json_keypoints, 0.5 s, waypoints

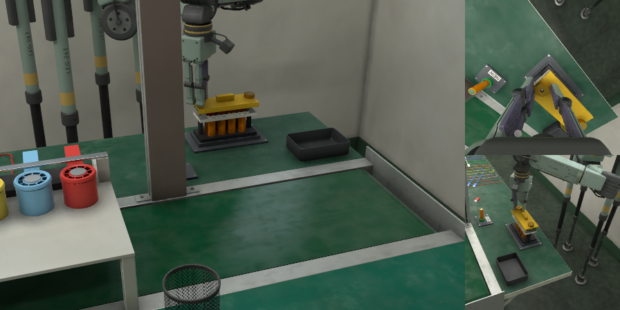R 668 -98 126, 0 0 -100, -37 93 0, 31. Camera 1673 -970 633, -64 63 -45, 70 72 1
{"arm": {"points": [667.9, -97.7, 246.1, 677.6, -121.7, 126.1, 658.4, -74.2, 126.0]}}

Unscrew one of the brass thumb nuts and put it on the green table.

{"arm": {"points": [669.6, -96.3, 246.1, 651.3, -114.6, 126.1, 687.5, -78.4, 126.0]}}
